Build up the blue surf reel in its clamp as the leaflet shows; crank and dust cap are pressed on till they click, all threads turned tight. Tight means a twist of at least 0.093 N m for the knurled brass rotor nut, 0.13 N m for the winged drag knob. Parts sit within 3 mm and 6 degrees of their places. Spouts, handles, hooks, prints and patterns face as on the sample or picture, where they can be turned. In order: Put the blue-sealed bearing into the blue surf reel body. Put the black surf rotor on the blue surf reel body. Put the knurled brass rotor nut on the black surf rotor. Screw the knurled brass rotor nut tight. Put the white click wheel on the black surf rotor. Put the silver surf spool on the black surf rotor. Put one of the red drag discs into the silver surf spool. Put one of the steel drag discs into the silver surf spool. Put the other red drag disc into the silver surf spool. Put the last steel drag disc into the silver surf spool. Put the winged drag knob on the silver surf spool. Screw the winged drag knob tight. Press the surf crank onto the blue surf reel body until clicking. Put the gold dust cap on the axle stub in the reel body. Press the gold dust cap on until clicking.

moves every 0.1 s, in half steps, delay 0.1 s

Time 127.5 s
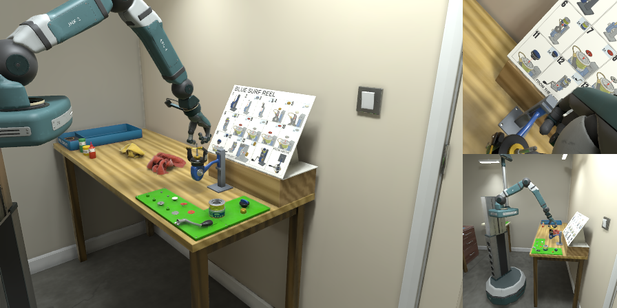C517 R470598580487598487570518569015t517526606i517568608m506543574e421471526

R422488447505496496500
R412508440505496496500
R415524439505496496500
R428550443507498495500
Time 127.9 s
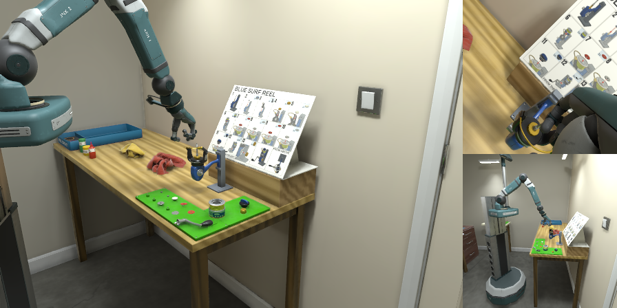C517 R456595570490599490569514571018t517524606i517570608m506543574e414461522

R444572451508498493500
R468590466507500495500
R490602479505502494500
R510606489505504496500
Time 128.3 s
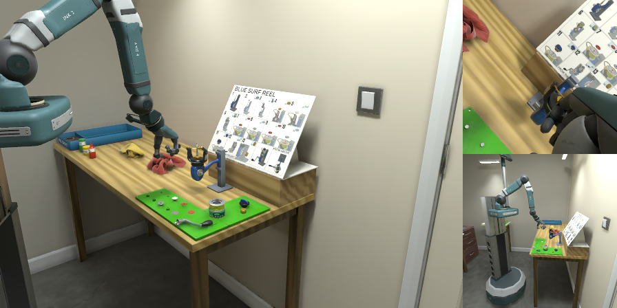C517 R444608560495600495569507572018t517524606i517571608m506543574e417468526

R521606497505504496500
R527598500505504496500
R526586502505504496500
R521562502504504497500
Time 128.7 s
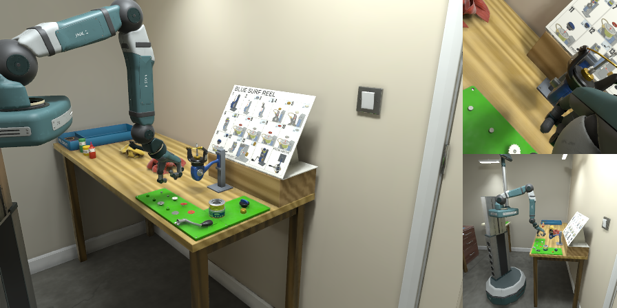C517 R447631559498600498571502570018t517524606i517571608m506543574e427489533

R513538502504502497500
R506516501
R503504499
R503500499500500500500
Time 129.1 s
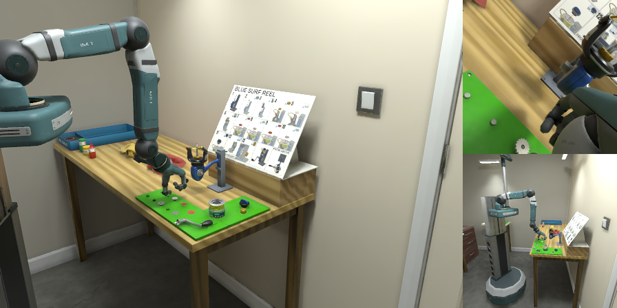C517 R450640559500600500572500569018t517524606i517571608m506543574e429500534

hold
R500500500
R498508504
R497516505500498500500
R497524505
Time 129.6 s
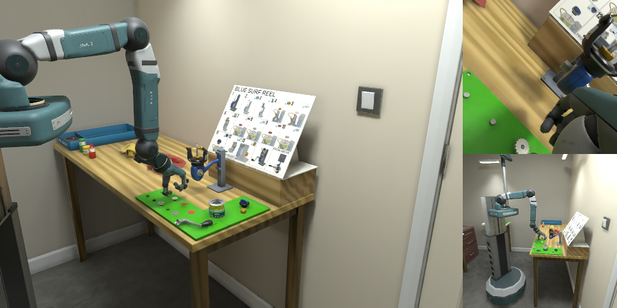C517 R451641560500600500572500569018t517524606i517571608m506543574e430500534

R497528505499498502500
R500524504
R499520502
hold
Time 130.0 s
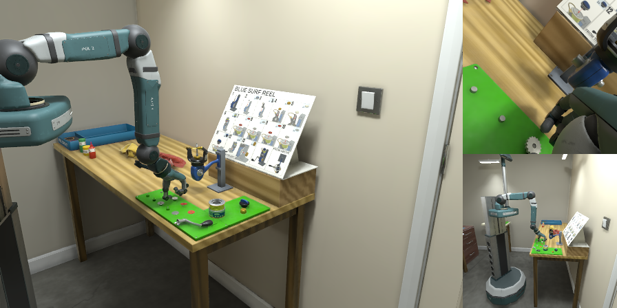C517 R450646561500600500571501570018t517524606i517571608m506543574e430505535

hold
hold
Rt500505500i500495500
hold
Ri500495500
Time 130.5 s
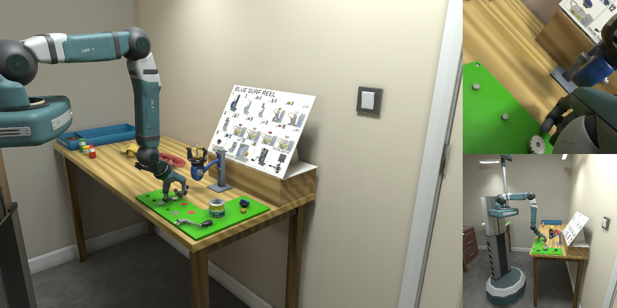C517 R450647561500600500571500570017t517525606i517570608m506543574e430507535

Ri500495500
Ri500495500
Rt500497500i501495500
Rt500496500i501495500
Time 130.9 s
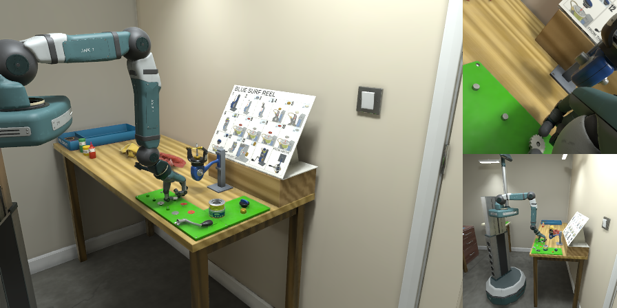C517 R450647561500600500571500570009t517529606i518563608m506543574e430506535

Ri501495500
Ri500495500
Rt500502500i500499499
Rt500504499i500498498m500500497
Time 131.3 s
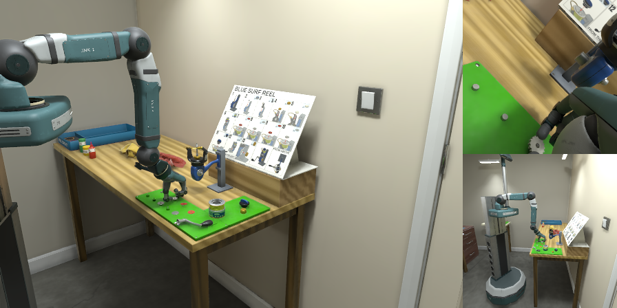C517 R450647561500600500571500570011t517525606i518558608m506543574e430506535

Rt500504499
Rt500503499i500497499m500500497
Rm500500497
Ri501496498m500500497
